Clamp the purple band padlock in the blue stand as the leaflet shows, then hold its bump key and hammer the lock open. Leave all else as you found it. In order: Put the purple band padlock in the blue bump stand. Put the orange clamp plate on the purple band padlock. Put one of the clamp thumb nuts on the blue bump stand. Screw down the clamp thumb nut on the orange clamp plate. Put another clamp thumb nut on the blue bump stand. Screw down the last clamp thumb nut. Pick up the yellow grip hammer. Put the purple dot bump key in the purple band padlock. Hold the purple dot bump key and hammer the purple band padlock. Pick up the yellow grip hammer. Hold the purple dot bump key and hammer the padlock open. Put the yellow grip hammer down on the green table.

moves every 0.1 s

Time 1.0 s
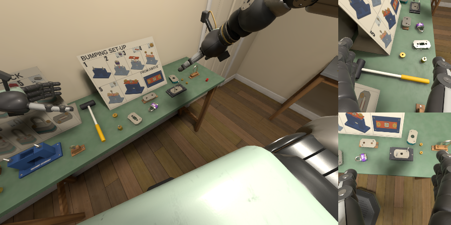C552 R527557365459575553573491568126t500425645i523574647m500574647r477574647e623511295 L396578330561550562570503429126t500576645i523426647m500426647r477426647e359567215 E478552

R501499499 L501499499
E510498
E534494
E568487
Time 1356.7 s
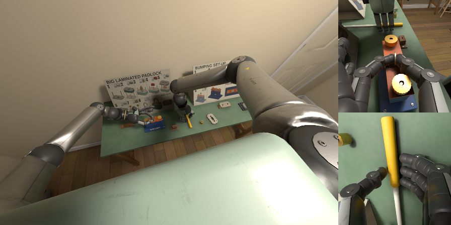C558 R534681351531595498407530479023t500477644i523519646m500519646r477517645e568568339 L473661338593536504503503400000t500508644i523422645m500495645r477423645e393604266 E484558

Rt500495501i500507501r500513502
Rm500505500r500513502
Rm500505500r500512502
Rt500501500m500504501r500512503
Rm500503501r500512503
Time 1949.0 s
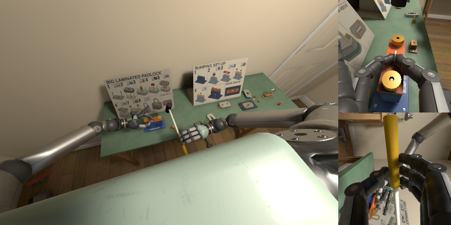C558 R520645299408501461502400492011t500484645i523514646m500513647r477513647e628577294 L472661337589531532533503406000t500509644i523411640m500494646r477411640e378597253 E484558

R540509523499499497500
R541509524499499496500
R541509523500499496500
R540509523500499496500
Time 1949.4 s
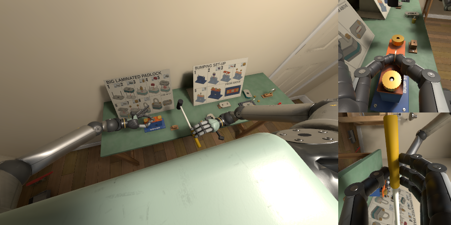C558 R539650310408506460496400494011t500484645i523514646m500513647r477513647e629574295 L471661337589531532533503406000t500509644i523411640m500494646r477411640e378597253 E484558

R537510526499499496500
R531510531498499497500
R517510538497501498500i500488495
R503510545496502498500
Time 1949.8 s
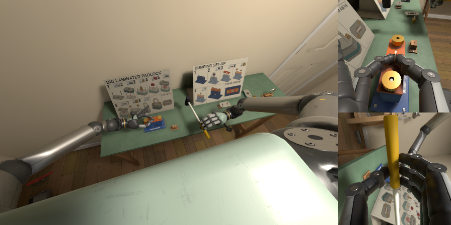C558 R552654324409509461491400498011t500484645i523514646m500513647r477513647e623575303 L471661337589531532533503406000t500509644i523411640m500494646r477411640e378597253 E484558

R494510545495502498500e472516527
R490509546495503498500e469517525
R490510546495503497500e463520525
R490511543496503496500
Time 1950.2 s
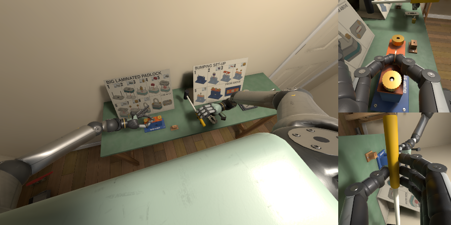C558 R550659345407509463488401507011t500484645i523514646m500513647r477513647e610582314 L471661337589531532533503406000t500509644i523411640m500494646r477411640e378597253 E484558

R490515531500502491500
R489519518504500485500
R491517505508499483500
R492513498510498483500
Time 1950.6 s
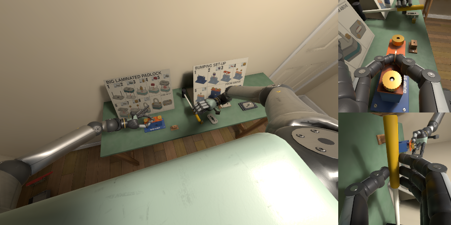C558 R546667354410527465470405503011t500484645i523514646m500513647r477513647e604582319 L472661336589531532533503406000t500509644i523411640m500494646r477411640e378597252 E484558

R493511496512499482500
R493510496512499483500
R493508497512499483500
R492508496511499482500
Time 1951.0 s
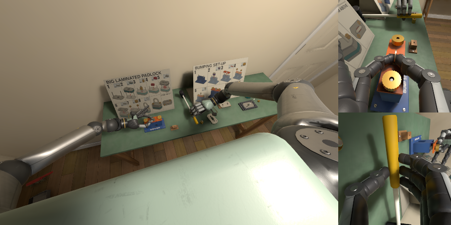C558 R544673353422554470447416487011t500484645i523514646m500513647r477513647e611575317 L471661337589531532533503406000t500509644i523411640m500494646r477411640e378597253 E484558

R492506496510500482500
R492505497509500482500
R492505497509500481500
R491505497509501481500
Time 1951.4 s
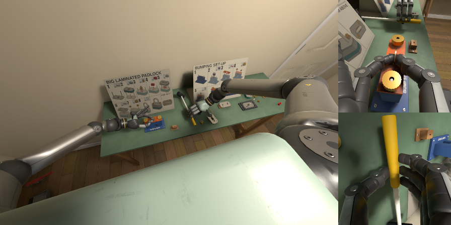C558 R541676353440577478426436477011t500484645i523513645m500513647r477514647e614570316 L472661337589531532533503406000t500509644i523411640m500494646r477411640e378597253 E484558

R492504496507501481500
R492503497506501481500e486494515
R492503497506501481500i500490496r500487494
R492502497505501481500
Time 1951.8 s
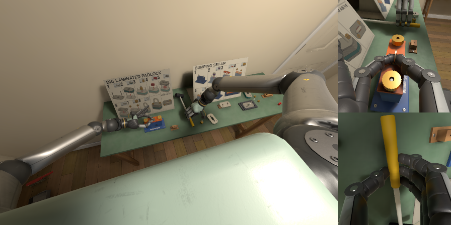C558 R538678352464593488411462473011t500484645i523513645m500513647r477514647e610567320 L472661337589531532533503406000t500509644i523411640m500494646r477411640e378597253 E484558

R493502496504501482500
R494501497503501483500
R495501497502501485500
R495500498502501487500
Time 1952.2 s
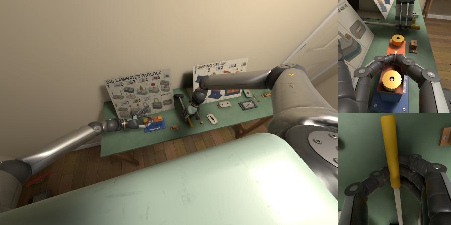C558 R536680351488599492405487473011t500484645i523513645m500513647r477514647e600568327 L472661337589531532533503406000t500509644i523411640m500494646r477411640e378597253 E484558

R496500498502500489500
R497500498501500490500
R498500498501501492500
R498500499501501494500
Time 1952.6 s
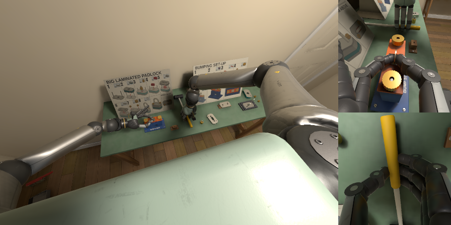C558 R535680351503600495404502474011t500484645i523513645m500513647r477514647e591568332 L472661337589531532533503406000t500509644i523411640m500494646r477411640e378597253 E484558

R499499499
R500499499500500499500
Lt500493498
Lt500494498m500509497
hold
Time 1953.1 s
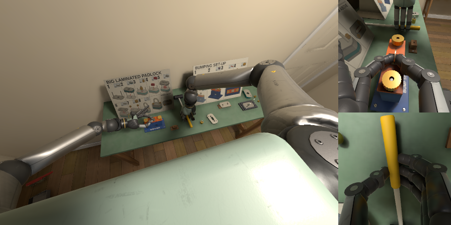C558 R535680351506600495404505474011t500484645i523513645m500513647r477514647e589568333 L472661337589531532533503406000t500509644i523411640m500493647r477411640e378597253 E484558

Lm500509496
R500499499500500499500
R499500499501501497500
R499500499501502494500
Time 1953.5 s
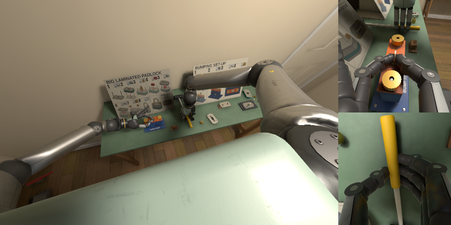C558 R535680351509600496404508475011t500484645i523513645m500513647r477514647e588569333 L472661337589531532533503406000t500509644i523411640m500493647r477411640e378597253 E484558

R498501499502503492500
R498501499503503491500
R499501499502502491500i500491497
R499500499502502493500e477500506
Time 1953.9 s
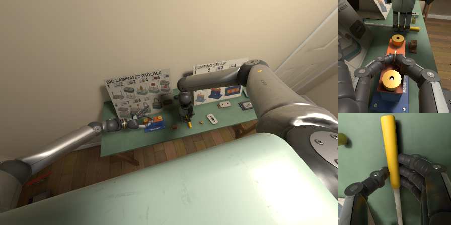C558 R534681351522598499405521478011t500484645i523513646m500513647r477514646e579570336 L472661337589531532533503406000t500509644i523411640m500493647r477411640e378597253 E484558

R499500499502502494500
hold
hold
R501500499500500499500
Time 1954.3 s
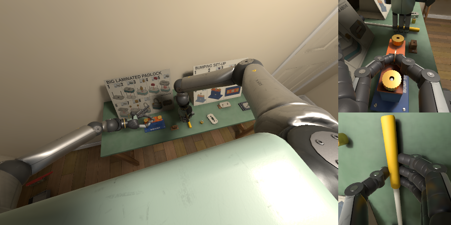C558 R534681351525597500405525480011t500484645i523513646m500513647r477514646e574570337 L472661337589531532533503406000t500509644i523411640m500493647r477411640e378597253 E484558

hold
hold
R501499499500500500500t500512495i500495498m500493497r500493497
Rt500501500i500499500m500499500r500500501
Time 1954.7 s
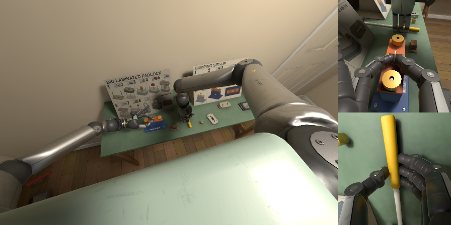C558 R534681352526597500405525480012t500483645i523514646m500514647r477514646e574570337 L472661337589531532533503406000t500509644i523411640m500493647r477411640e378597253 E484558

Rt500499500i500501500m500501500r500501500
hold
Rt500500499i500502500m500501500r500501500
Rt500500499i500502500m500501500r500502500
Rt500496499i500505500m500505500r500506500
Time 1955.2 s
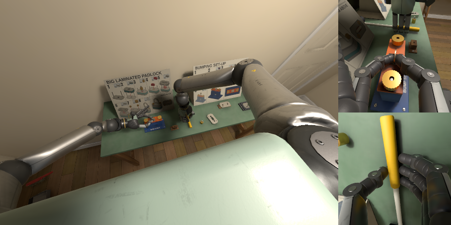C558 R534681352526597500405525480017t500481645i523516646m500515647r477515646e574570337 L472661337589531532533503406000t500509644i523411640m500493647r477411640e378597253 E484558

Rt500492499i500509500m500509499r500511500
Rm500509499r500512500
Rt500496500i500505501m500508500r500511501
R500500499m500506500r500509501
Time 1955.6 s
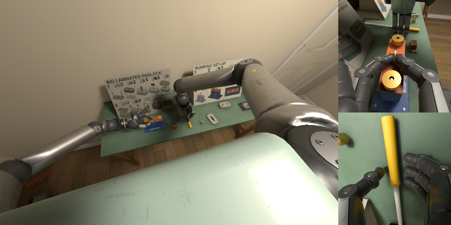C558 R534681352526597500405525480031t500474645i523524646m500523646r477523645e574570337 L472661337589531532533503406000t500509644i523411640m500493647r477411640e378597253 E484558

Rr500508501
Rr500508502
hold
R499498499m500502501e496495502
R500492499r500506503e497490503
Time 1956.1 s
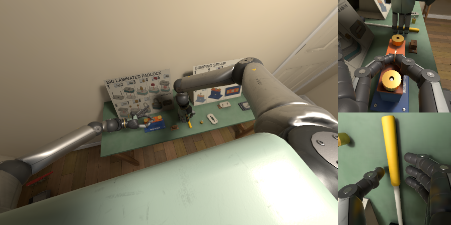C558 R534680352526597500405525480035t500474645i523524647m500527647r477527646e574569337 L472661337589531532533503406000t500509644i523411640m500493647r477411640e378597253 E484558

R500491499m500499500e497491503
R500494498m500497500r500498500
Rr500494499
hold
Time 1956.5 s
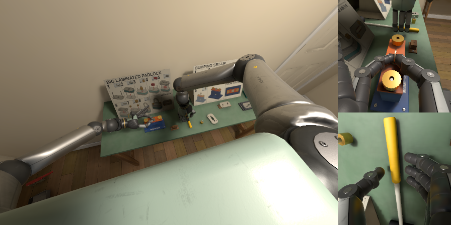C558 R534678351526597500405525480033t500474645i523524647m500525647r477527647e574566338 L472661337589531532533503406000t500509644i523411640m500493647r477411640e378597253 E484558

hold
R501499499500500502500t500503500i500497500m500497500r500497500
R502500499501499505500t500502500i500498500m500499500
R502501499501499507500t500507498i500496499m500496499r500496499
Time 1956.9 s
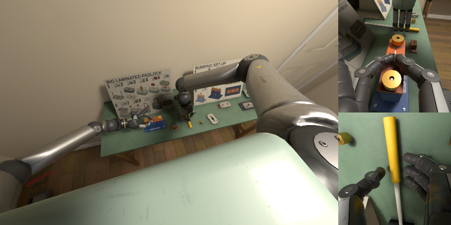C558 R535679351521598501405521479029t500476645i523522647m500523647r477523647e577566337 L472661337589531532533503406000t500509644i523411640m500493647r477411640e378597253 E484558

R503501499501499508500t500500501i500499500m500499500r500499500
R503500499502498509500t500504499i500497499m500498499r500497499
R503500499502498509500t500499501i500501500m500500501r500499500
R503501499502499508500i500501500
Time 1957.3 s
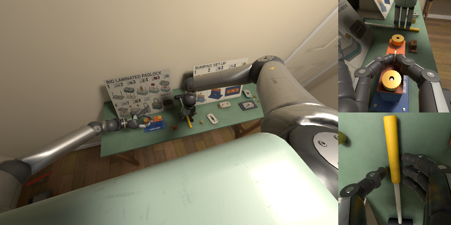C558 R535679352509600503403509477025t500478645i523521646m500521647r477521646e587566334 L472661337589531532533503406000t500509644i523411640m500493647r477411640e378597253 E484558

R502501498501499508500
R501501498501499507500
R501501499501499505500
R501504499501499503500
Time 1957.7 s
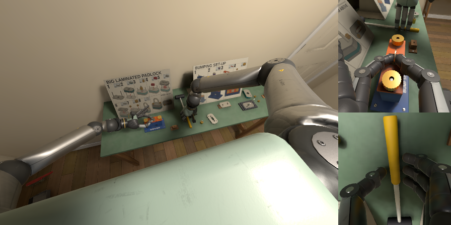C558 R535680351500600505403501476026t500477645i523521646m500521647r477521646e594566331 L472661337589531532533503406000t500509644i523411640m500493647r477411640e378597253 E484558

R501507499
R500506499500500501500
hold
hold
Rt500502500i500500501m500497500r500499500
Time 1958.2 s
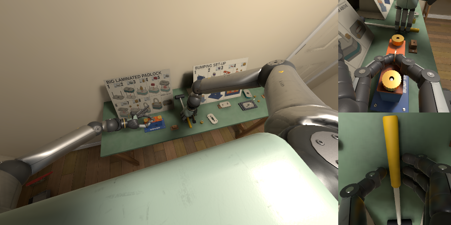C558 R536682352499600505403500476026t500477645i523521646m500521647r477521646e595567331 L472661337589531532533503406000t500509644i523411640m500493647r477411640e378597253 E484558

Rt500505500i500496501m500494500r500495500
hold
R501500499t500505500i500495500m500494499r500495500
Rt500505500i500494500m500494500r500495500
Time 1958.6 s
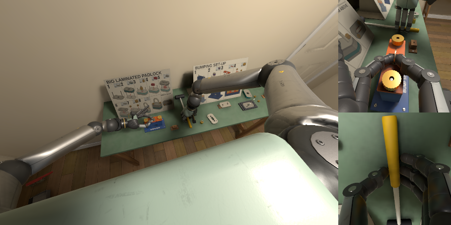C558 R536682352499600504403500476016t500482645i523518647m500515647r477516647e595567331 L472661337589531532533503406000t500509644i523411640m500493647r477411640e378597253 E484558

Rt500505500i500494500m500499500r500495500
Rt500500499i500495500r500499500
Rt500500499i500497500
Rt500510496i500496498m500493497r500495498
Rt500519492i500492496m500489496r500490496
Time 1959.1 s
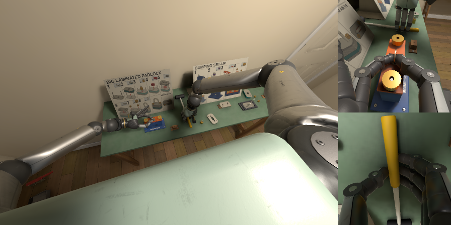C558 R536682352499600504403500476013t500483645i523514646m500514647r477514647e595567331 L472661337589531532533503406000t500509644i523411640m500493647r477411640e378597253 E484558

Rt500525488i500488495m500486495r500487495
Rt500524489m500486495
Rt500523489
Rr500487495
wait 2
R500498499499500503500
R500496500498500507500
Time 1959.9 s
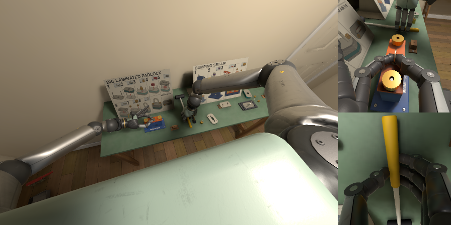C558 R536682351497600504403498476012t500484644i523514646m500514647r477514646e596567330 L472661337589531532533503406000t500509644i523411640m500493647r477411640e378597253 E484558

R502495501498500511500
R504496500498500513500
R505497500498499516500
R505496501497499518500
